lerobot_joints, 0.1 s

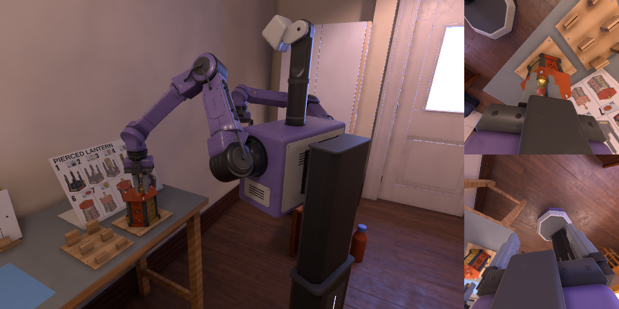R joints 108 44 88 101 64 121 -135, 488 -159 267, 0 0 -100, -48 -88 0, 94. L joints 149 -13 -30 115 50 -56 115, 431 376 169, 0 -1 -100, 56 83 -1, 20. Torso joints 786. Base. Camera -436 672 607, 72 -61 -33, -64 -77 1
{"right_j1.pos": 108.3, "right_j2.pos": 43.6, "right_j3.pos": 87.8, "right_j4.pos": 100.9, "right_j5.pos": 63.7, "right_j6.pos": 120.9, "right_j7.pos": -134.6, "right_grip.pos": 100, "left_j1.pos": 149.4, "left_j2.pos": -12.8, "left_j3.pos": -30.2, "left_j4.pos": 115.4, "left_j5.pos": 49.6, "left_j6.pos": -56.3, "left_j7.pos": 114.6, "left_grip.pos": 21, "t1.pos": 786.3, "forward.pos": 0.0, "left.pos": 0.0, "turn_left.pos": 0.0}

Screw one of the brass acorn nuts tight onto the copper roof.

{"right_j1.pos": 108.4, "right_j2.pos": 43.7, "right_j3.pos": 87.8, "right_j4.pos": 100.9, "right_j5.pos": 63.7, "right_j6.pos": 120.9, "right_j7.pos": -134.7, "right_grip.pos": 100, "left_j1.pos": 149.4, "left_j2.pos": -12.3, "left_j3.pos": -29.9, "left_j4.pos": 115.4, "left_j5.pos": 49.1, "left_j6.pos": -55.8, "left_j7.pos": 114.7, "left_grip.pos": 0, "t1.pos": 785.7, "forward.pos": 0.1, "left.pos": 0.0, "turn_left.pos": 0.0}
